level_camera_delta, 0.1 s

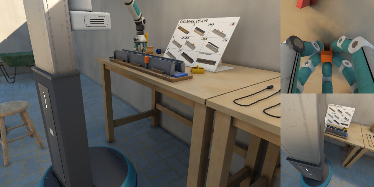R 0 209 1595, 0 100 0, -18 0 98, 24, tips 0 -24 147, 23 -8 147, 9 12 150, -12 16 147, -16 -6 151. Base. Camera 1100, 0 34 94, 100 1 0

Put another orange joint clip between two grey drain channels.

R500499501500500500485t500500500i500500500m494496497r500499500l507505497
